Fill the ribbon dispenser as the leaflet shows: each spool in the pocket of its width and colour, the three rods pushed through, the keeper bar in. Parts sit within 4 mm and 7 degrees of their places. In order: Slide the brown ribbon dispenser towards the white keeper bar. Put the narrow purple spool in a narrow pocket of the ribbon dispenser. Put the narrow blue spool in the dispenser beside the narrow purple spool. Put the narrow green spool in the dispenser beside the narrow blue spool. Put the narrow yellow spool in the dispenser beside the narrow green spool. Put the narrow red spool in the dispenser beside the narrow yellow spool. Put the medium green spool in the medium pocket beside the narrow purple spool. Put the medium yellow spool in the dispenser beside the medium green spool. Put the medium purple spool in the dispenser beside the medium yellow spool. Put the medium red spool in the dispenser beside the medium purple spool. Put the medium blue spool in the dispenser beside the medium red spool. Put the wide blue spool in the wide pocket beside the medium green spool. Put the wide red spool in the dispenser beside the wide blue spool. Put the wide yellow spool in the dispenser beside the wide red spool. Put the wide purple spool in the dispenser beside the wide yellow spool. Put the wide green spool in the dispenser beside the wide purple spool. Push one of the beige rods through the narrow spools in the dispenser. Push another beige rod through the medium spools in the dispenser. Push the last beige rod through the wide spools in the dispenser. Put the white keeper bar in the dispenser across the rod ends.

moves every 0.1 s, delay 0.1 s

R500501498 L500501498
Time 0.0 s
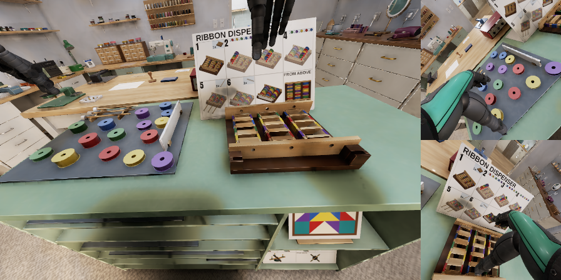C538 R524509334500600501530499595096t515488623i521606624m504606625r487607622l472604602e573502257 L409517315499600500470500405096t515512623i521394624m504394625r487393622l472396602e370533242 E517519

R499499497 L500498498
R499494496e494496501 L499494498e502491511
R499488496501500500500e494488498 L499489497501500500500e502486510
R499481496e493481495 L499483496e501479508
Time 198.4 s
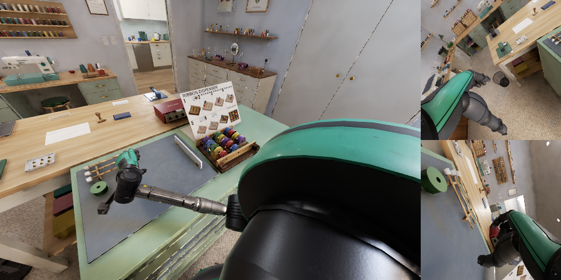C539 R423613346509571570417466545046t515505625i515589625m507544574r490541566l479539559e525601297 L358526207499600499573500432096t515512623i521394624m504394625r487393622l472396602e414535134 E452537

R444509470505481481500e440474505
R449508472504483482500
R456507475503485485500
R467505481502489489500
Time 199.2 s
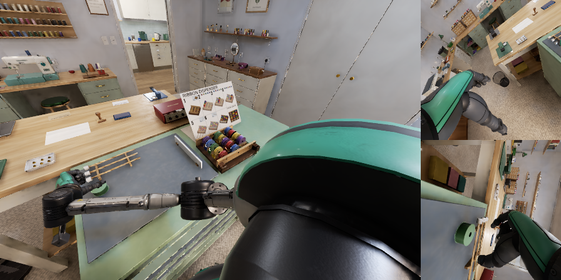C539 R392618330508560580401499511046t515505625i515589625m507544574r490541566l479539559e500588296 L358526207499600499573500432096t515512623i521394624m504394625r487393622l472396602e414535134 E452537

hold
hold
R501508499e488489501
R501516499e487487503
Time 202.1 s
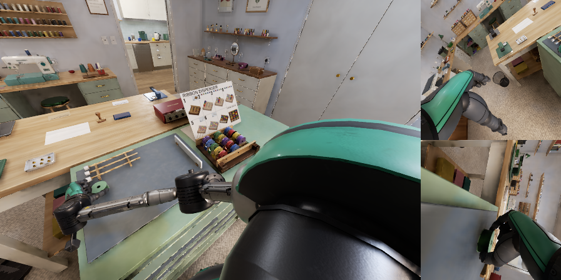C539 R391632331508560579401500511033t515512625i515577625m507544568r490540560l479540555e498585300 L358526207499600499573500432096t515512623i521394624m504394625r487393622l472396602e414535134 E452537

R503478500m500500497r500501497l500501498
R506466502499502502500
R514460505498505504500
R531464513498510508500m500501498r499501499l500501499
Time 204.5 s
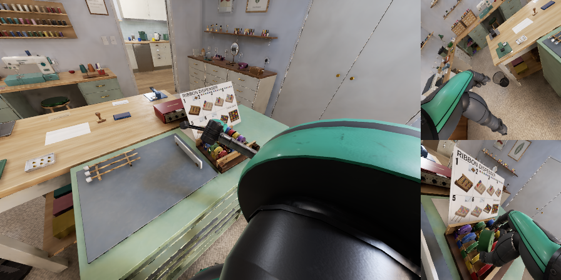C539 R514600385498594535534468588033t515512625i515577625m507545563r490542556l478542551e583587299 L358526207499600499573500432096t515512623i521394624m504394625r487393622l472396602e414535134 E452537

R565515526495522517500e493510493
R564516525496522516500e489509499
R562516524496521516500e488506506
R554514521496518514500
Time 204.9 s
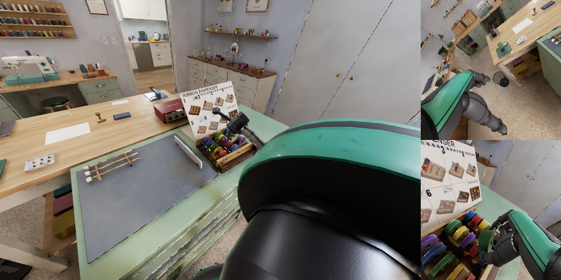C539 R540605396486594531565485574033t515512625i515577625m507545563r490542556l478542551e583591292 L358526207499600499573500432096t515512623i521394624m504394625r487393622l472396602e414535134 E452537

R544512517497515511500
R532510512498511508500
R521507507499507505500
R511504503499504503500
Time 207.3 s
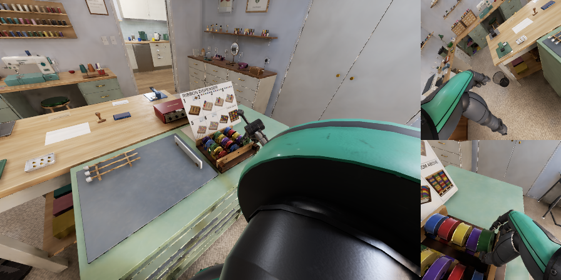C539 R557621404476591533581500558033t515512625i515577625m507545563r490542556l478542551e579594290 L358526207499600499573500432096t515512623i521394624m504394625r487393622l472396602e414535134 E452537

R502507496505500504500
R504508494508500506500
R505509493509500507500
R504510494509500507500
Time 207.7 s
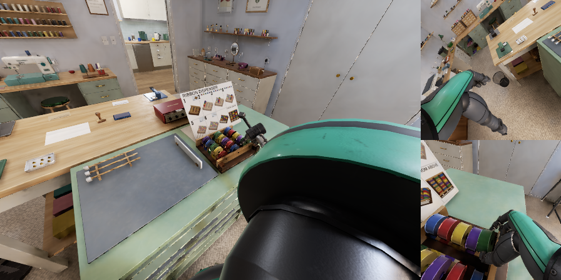C539 R557623403471587541581500558033t515512625i515577625m507545563r490542556l478542551e579597283 L358526207499600499573500432096t515512623i521394624m504394625r487393622l472396602e414535134 E452537

R504508496508500507500
R503505497
hold
hold
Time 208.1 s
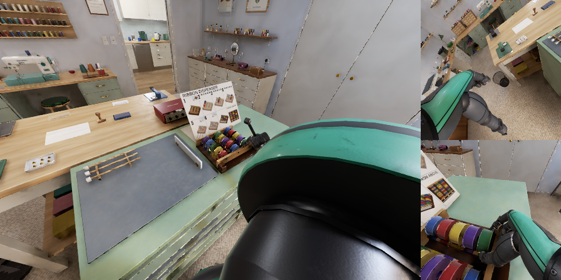C539 R558625402465581548581500558033t515512625i515577625m507545563r490542556l478542551e579598278 L358526207499600499573500432096t515512623i521394624m504394625r487393622l472396602e414535134 E452537

Rt501510499i501491499
Rt500503500i500497500
Rt500499500i500501500
Rt500499500i500501500
Rt500498500i500502500
Rt500497500i500502500
Rt500494500i500507500m500500502r500499501l500499501
Rt499492500i500510500m500499506r500497503l500499504
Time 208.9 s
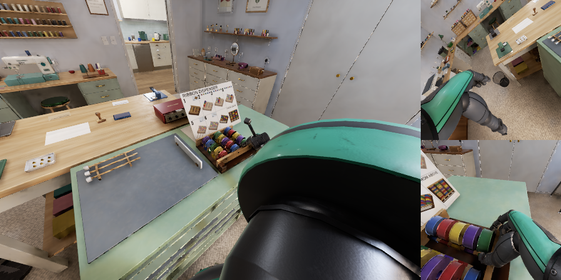C539 R558625402465581548581500558039t516508625i515581626m507545563r490542556l478541551e579598278 L358526207499600499573500432096t515512623i521394624m504394625r487393622l472396602e414535134 E452537

Ri500508500r500498506l500499503
Rt499497500m500500506l501498504
Rm500500506r500500503l501498503
Rr500500502l501499503
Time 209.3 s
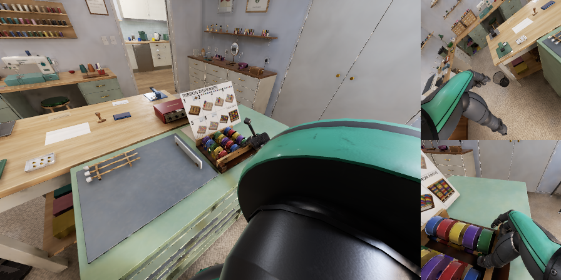C539 R558625402465581548581500558049t515503625i515589626m507544571r490540562l479539556e579598278 L358526207499600499573500432096t515512623i521394624m504394625r487393622l472396602e414535134 E452537

R501500498r500500502
R501491498t500500499r500500502l500500502
R501480498m500500501r500500502e499497517
R500468498501499500500t500501500r500500502l500500502e501495520
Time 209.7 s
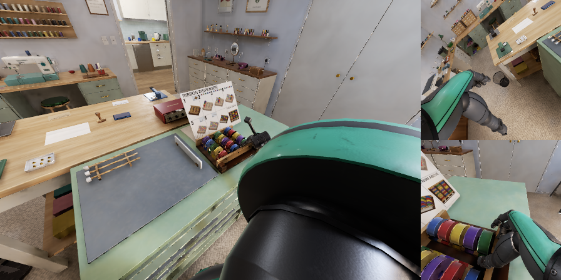C539 R558621402465581548581500558048t515503624i515589626m507544574r490540564l478539559e580597279 L358526207499600499573500432096t515512623i521394624m504394625r487393622l472396602e414535134 E452537

R496459497500497500500t500502500e502493523
R486453493500493498500e503491525
R475451488500488495500e505488527
R466452483499483493500e506486529
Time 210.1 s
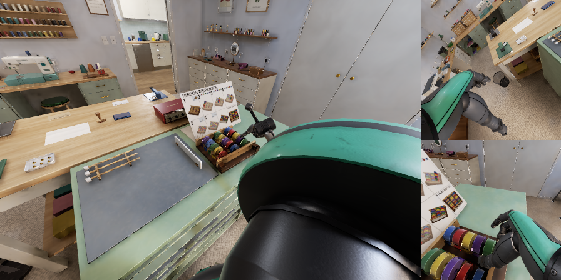C539 R552602399464582545575497566046t515505624i515589626m507544574r490540566l478539560e583594282 L358526207499600499573500432096t515512623i521394624m504394625r487393622l472396602e414535134 E452537

R461453481499481492500e505484534
R459453480499480492500e504481539
R458453480499479493500e502478544
R457454480499478492500e499473548
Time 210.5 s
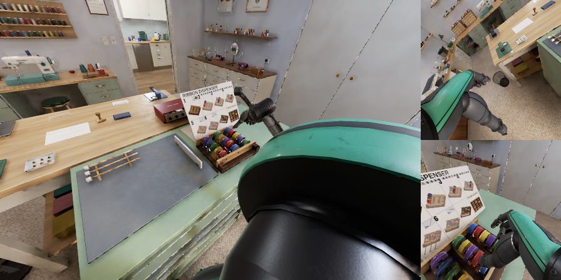C539 R535582391463587534554490584046t515505624i515589626m507544574r490540566l478539560e587588291 L358526207499600499573500432096t515512623i521394624m504394625r487393622l472396602e414535134 E452537

R456455479499478492500e497468552
R453458478499477491500
R450463476499475491500
R447466475499474490500
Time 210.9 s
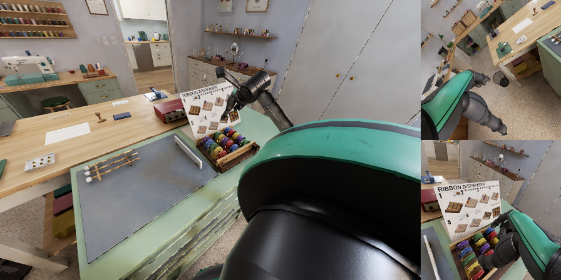C539 R515564382467592522522485596046t515505624i515589626m507544574r490540566l478539560e586577307 L358526207499600499573500432096t515512623i521394624m504394625r487393622l472396602e414535134 E452537

R446471473499473490500e494436550
R450478474499475491500e497428542
R455485476499477492500e499417533
R464489479499480492500e502403522
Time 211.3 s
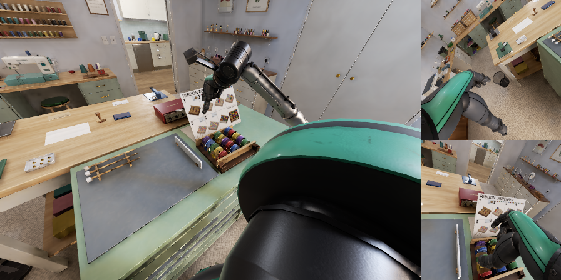C539 R493554372476596511485485598046t515505624i515589626m507544574r490540566l478539560e585555322 L358526207499600499573500432096t515512623i521394624m504394625r487393622l472396602e414535134 E452537

R474493484499484493500e502397510
R478495487499486495500e496397501
R476496485499486496500e485401497
R471494484499485496500e471407496
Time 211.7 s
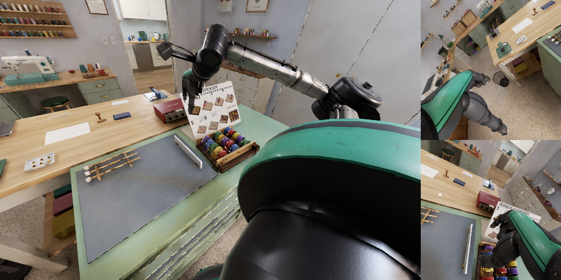C539 R480551367484599505463489592046t515505624i515589626m507544574r490540566l478539560e585524324 L358526207499600499573500432096t515512623i521394624m504394625r487393622l472396602e414535134 E452537

R458495480499480493500e451414498
R448496476499476492500
R450498476499477492500
R460499481500482494500
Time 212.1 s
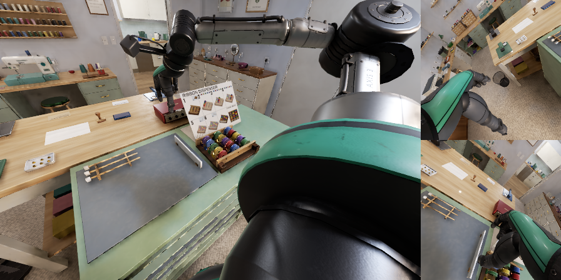C539 R461549358496600501436497577046t515505624i515589626m507544574r490540566l478539560e569498323 L358526207499600499573500432096t515512623i521394624m504394625r487393622l472396602e414535134 E452537

R474500486500487497500
R485501491499492499500
R495500496499496500500
hold
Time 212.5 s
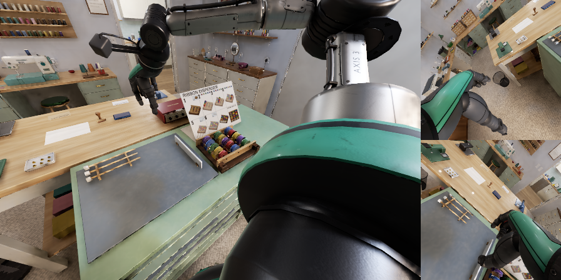C539 R453549354501600500426500567046t515505624i515589626m507544574r490540566l478539560e560494324 L358526207499600499573500432096t515512623i521394624m504394625r487393622l472396602e414535134 E452537

hold
hold
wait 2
R504500500
R505500500
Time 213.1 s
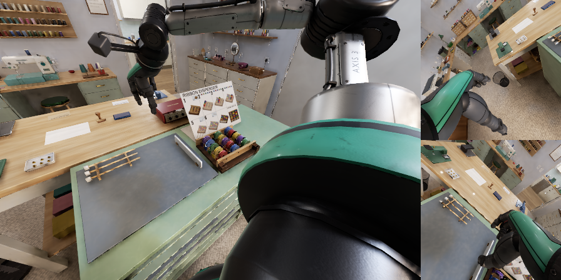C539 R452549354500600500426500567046t515505624i515589626m507544574r490540566l478539560e561494324 L358526207499600499573500432096t515512623i521394624m504394625r487393622l472396602e414535134 E452537

hold
hold
hold
R503499499
R503493498e480489502 L503494499e497478504
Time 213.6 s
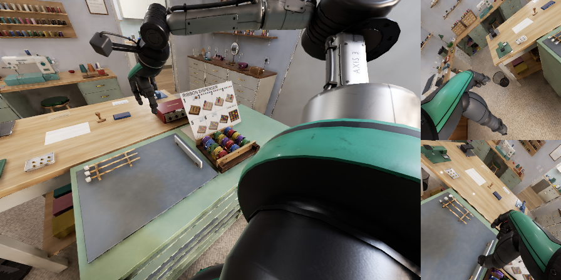C539 R453549355500600500426500567046t515505624i515589626m507544574r490540566l478539560e561495324 L358526207499600499573500432096t515512623i521394624m504394625r487393622l472396602e414535134 E452537

R503485498e480478500 L504486499e497469504
R503480498e480472499 L505480499500501500500e498462503
R504483499e479475501 L505484498e498464503
R503491499e479483503 L503491499e498471504
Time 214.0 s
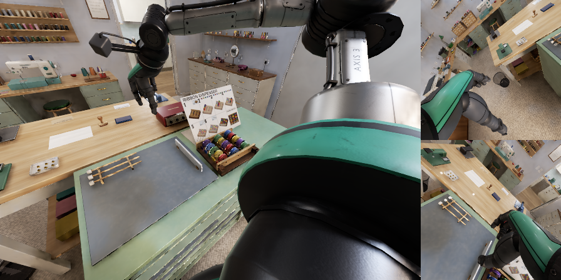C538 R452549355500600500426500567046t515505624i515589626m507544574r490540566l478539560e560493323 L358526208499600499573500432096t515512623i521394624m504394625r487393622l472396602e413535134 E452537

hold
hold
R502501500 L502501499
hold
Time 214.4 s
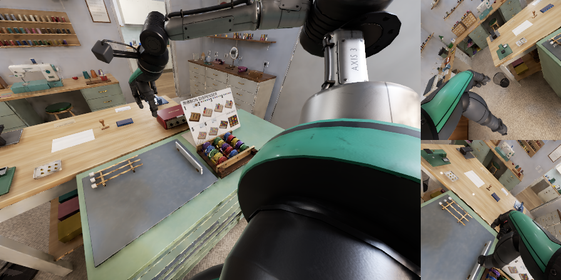C538 R452550356500600500426500567046t515505624i515589626m507544574r490540566l478539560e559493323 L358528208500600499573500432096t515512623i521394624m504394625r487393622l472396602e414536134 E452537

hold
L501499499 B500500498
L500499500 B500498492
B500496482
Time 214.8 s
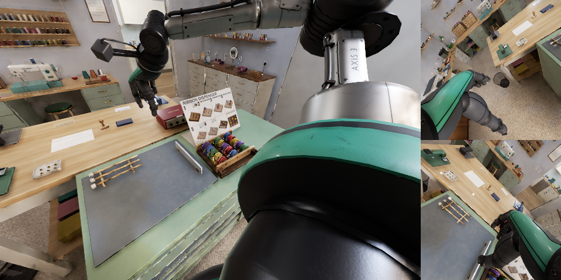C538 R452550356500600500426500567046t515505624i515589626m507544574r490540566l478539560e559493324 L357527209499600499573500432096t515512623i521394624m504394625r487393622l472396602e413535135 E452537

L503500500500500500500 B501494472
B501492462
B501489454
B500487446
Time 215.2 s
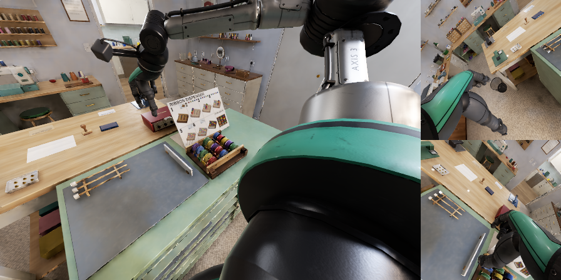C538 R452550356500600500426500567046t515505624i515589626m507544574r490540566l478539560e560493323 L357527208499600500573500432096t515512623i521394624m504394625r487393622l472396602e414535135 E452537

B500486438
B500485431
B501484426
B501483422
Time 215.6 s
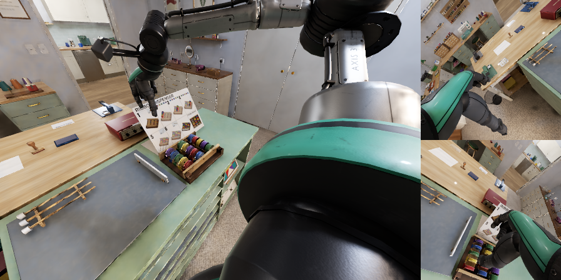C538 R452550356500600500426500567046t515505624i515589626m507544574r490540566l478539560e559493323 L357527208499600499573500432096t515512623i521394624m504394625r487393622l472396602e413535135 E452537

B500482419
B500481417
B501481416
B501481416
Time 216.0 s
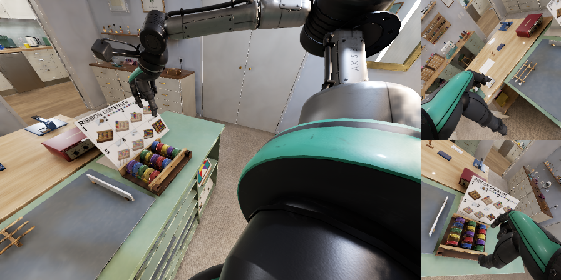C538 R452550356500600500426500567046t515505624i515589626m507544574r490540566l478539560e559493323 L357527208499600499573500432096t515512623i521394624m504394625r487393622l472396602e413535134 E452537

B500482418
B500482421
B500483425
B501484430
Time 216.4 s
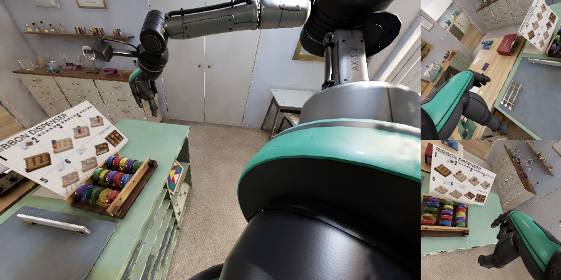C538 R452550356500600500426500567046t515505624i515589626m507544574r490540566l478539560e559493323 L357527208499600499573500432096t515512623i521394624m504394625r487393622l472396602e413535134 E452537

B501486437
B501488444
B500490451
B497489455
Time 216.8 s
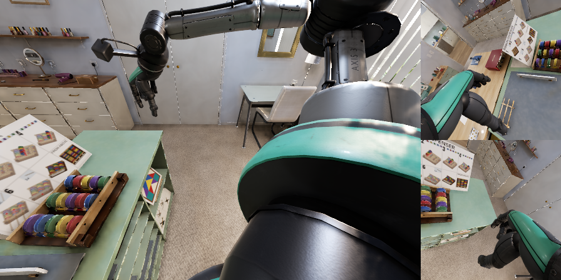C538 R452550357500600500426500567046t515505624i515589626m507544574r490540566l478539560e560494326 L357527209499600500573500432096t515512623i521394624m504394625r487393622l472396602e414535137 E452537

B497491466
B499494478
B501497490
L503500512
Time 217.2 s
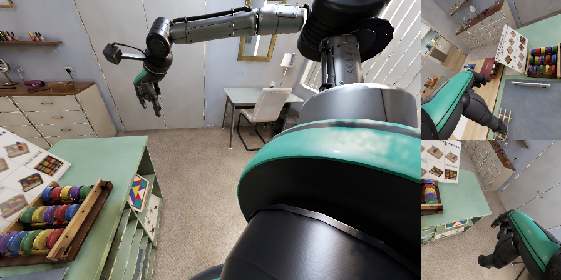C537 R453551361500600500426500567046t515505624i515589626m507544574r490540566l478539560e560496332 L358528214499600499573500432096t515512623i521394624m504394625r487393622l472396602e413532142 E452537

hold
hold
hold
R505499500
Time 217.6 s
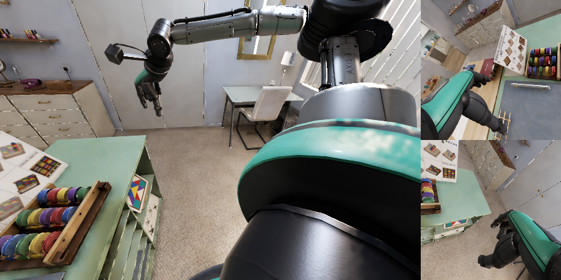C537 R453551362500600500426500567046t515505624i515589626m507544574r490540566l478539560e562496332 L359529215500600500573500432096t515512623i521394624m504394625r487393622l472396602e415532143 E452537

hold
hold
hold
hold
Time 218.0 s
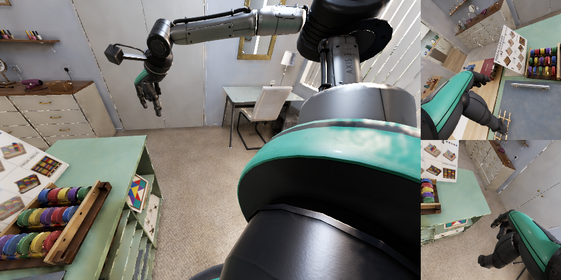C537 R453551362500600500426500567046t515505624i515589626m507544574r490540566l478539560e561496331 L358528215499600499573500432096t515512623i521394624m504394625r487393622l472396602e414532142 E452537

hold
R502501497500500500500 L503501498 E502501
E515501
E540501
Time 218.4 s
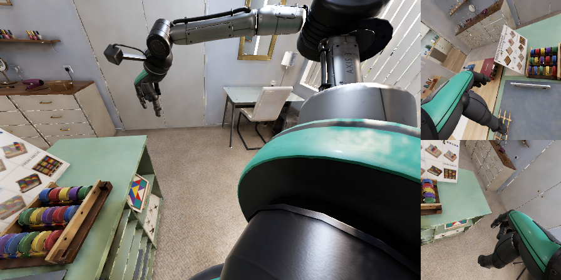C537 R454551362500600500427500568046t515505624i515589626m507544574r490540566l478539560e562496331 L358528216499600500572500431096t515512623i521394624m504394625r487393622l472396602e413532144 E453537

E573501
E605501
E631502
E650502
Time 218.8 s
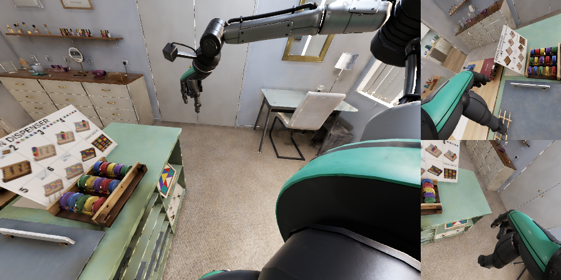C538 R505551369500600500456500590046t515505624i515589626m507544574r490540566l478539560e595496301 L363528269499600500542500409096t515512623i521394624m504394625r487393622l472396602e387532181 E474537

E660502
E661502
E652502
E633502
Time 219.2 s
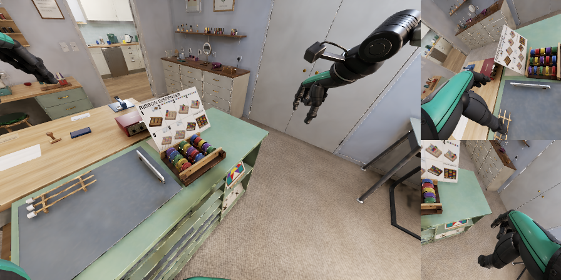C540 R591551335500600500522500598046t515505624i515589626m507544574r490540566l478539560e618495226 L418528346499600500476500403096t515512623i521394624m504394625r487393622l472396602e381531262 E513538

E607501
E575501
hold
hold
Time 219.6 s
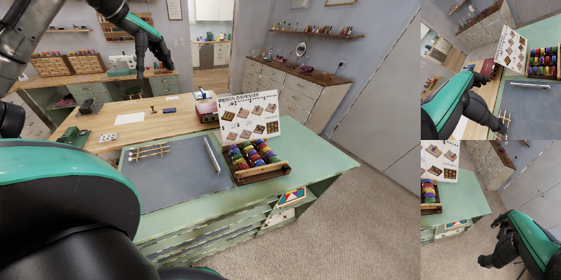C540 R624550293500600500557500582046t515505624i515589626m507544574r490540566l478539560e609495182 L467527368499600501441500419096t515512623i521394624m504394625r487393622l472396602e402531304 E535538

hold
hold
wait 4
Li501500500r500505501
Lm501500500r500528499l501515506
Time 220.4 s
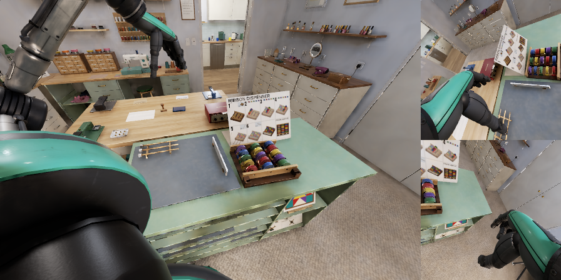C540 R625550291500600500559500581046t515505624i515589626m507544574r490540566l478539560e607495180 L470527369499600501440500420096t515512623i521394624m504394625r487394622l472396602e404531306 E536538

Li502500500m502500500r501560478l505546502
Lr502560452l507564478
Lr504536447l506549454
Ll503521458
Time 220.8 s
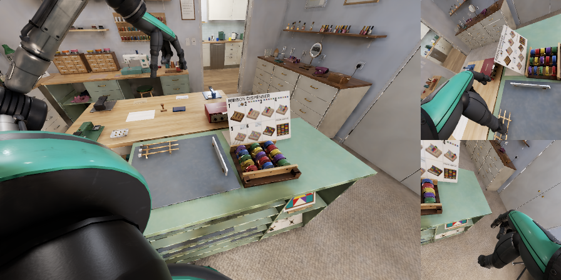C540 R625550291500600500559500581046t515505624i515589626m507544574r490540566l478539560e607495180 L470527369499600501440500420096t515512623i523394624m506394625r490460580l478460584e404531306 E536538

Ll500500478
Ll500499493
L499500498501499500500t500496501i501507501m500504500r500500499l501499496
L493500501501495500500t500490501i501513501m500510500
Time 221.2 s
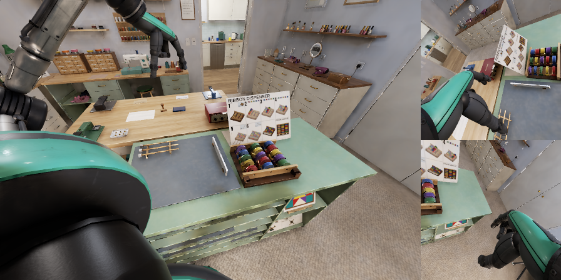C540 R625550291500600500559500581046t515505624i515589626m507544574r490540566l478539560e607495180 L470527369499600501440500420096t515512623i523396625m506394625r490460567l478461561e404531306 E536538

L485502504501491500500t500489501i500514501m500512500
L476506508502487499500t500488500i500512500m500512500
L469515512504484499500t500488500i500512500m500512500
L464528514504481499500t500487500i500511500m500512500
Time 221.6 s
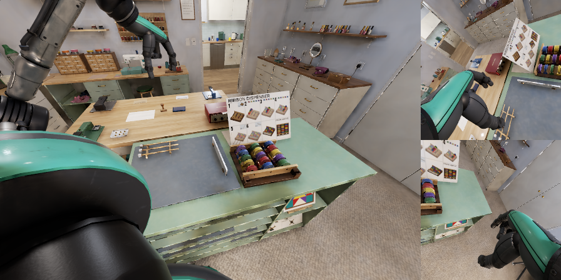C540 R625550291500600500559500581046t515505624i515589626m507544574r490540566l478539560e607495180 L460530374500600504455504411071t515497624i524413626m506409625r490460566l479461559e402538304 E536538

L463539514504480499500t500486500i500511500m500512500
L467548513503481500500t500488500i500512500m500512500
L471553511503483500500t500490500i500512500m500512500e496537480
L475556510503485500500t500491500i500508500m500512500e496532478
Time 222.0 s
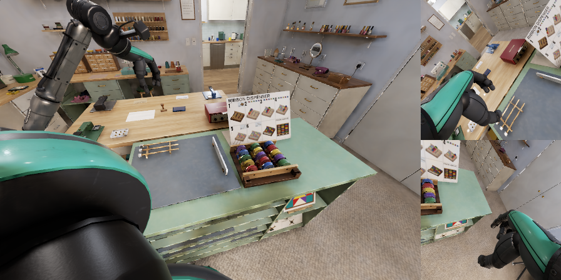C540 R625550291500600500559500581046t515505624i515589626m507544574r490540566l478539560e608495180 L446549380500600509481509402041t515482624i524428626m506424625r490460566l479461559e401556297 E536538

L477557508503487500500t500491500i500506500m500505500
L479558507503488500500t500496500m500505500
L481559507502489500500t500497500m500504500
L483560506502490500500i500502500m500502500e501516483
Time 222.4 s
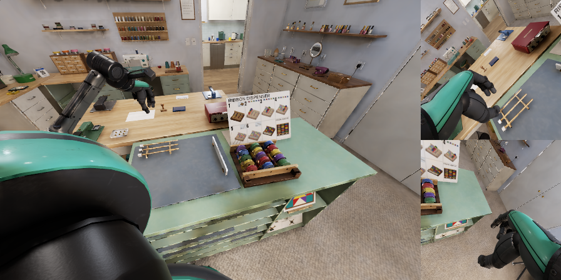C540 R625550291500600500559500581046t515505624i515589626m507544574r490540566l478539560e607495180 L436573385498599513500513401027t515475624i524434626m506432625r490460566l479461559e400570286 E536538

L485561505502491500500t500491498i499505498m500504498r500500498l500500499e501513485
L486561505502491500500t500498500i500500499m500501500r499500500l500501500e503512489
L486561505502491500500t500494499i500502499m500504499r500500499l500500499e506512494
L487561505502492500500t500503501i501497501m500499501r500500501l500500501e507511497
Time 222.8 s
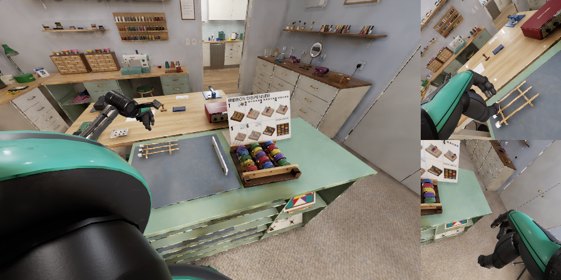C540 R625550291500600500559500581046t515505624i515589626m507544574r490540566l478539560e607495180 L429598389497599515513515402020t515470624i524436624m506435625r490460566l479461559e401577278 E536538

L488559504502493499500e508510501
L490552503502494499500t500503501i500498501
L492542502502495500500
L495530501501496500500
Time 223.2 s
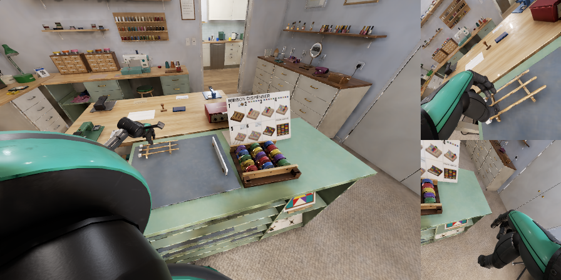C540 R625550291500600500559500581046t515505624i515589626m507544574r490540566l478539560e607495180 L424620391496599516522517404023t515472625i524434625m506434625r490460566l479461560e404582274 E536538

L497518500
L500508499501499500500
hold
hold
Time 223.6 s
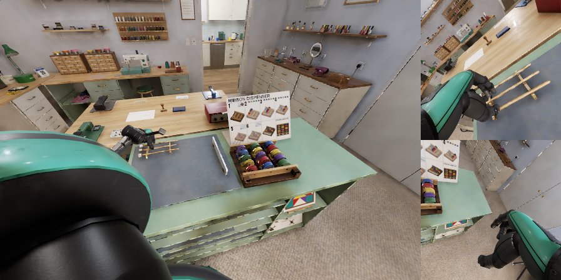C540 R625550291500600500559500581046t515505624i515589626m507544574r490540566l478539560e607495180 L422625392496598517524518405023t515472625i524434626m506434625r490460566l479461560e406584274 E536538

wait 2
L501500497
L502500496
L502500495
L502500496
hold
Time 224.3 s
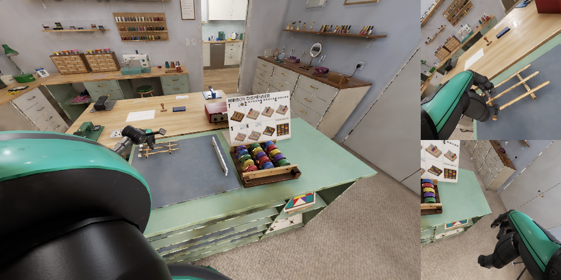C540 R625550291500600500559500581046t515505624i515589626m507544574r490540566l478539560e607495180 L423625391496598517524518405023t515472625i524434626m506434625r490460566l479461560e406584273 E536538

hold
L501502498
L499508499
L498516500
L497523500499501500500
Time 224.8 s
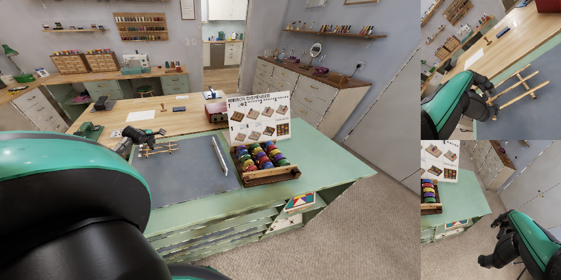C540 R625550291500600500559500581046t515505624i515589626m507544574r490540566l478539560e607495180 L422627392496598517524518405023t515472625i524434626m506434625r490460566l479461560e406585274 E536538

L496525500
L497523499500501500500
L499519498
L501515497
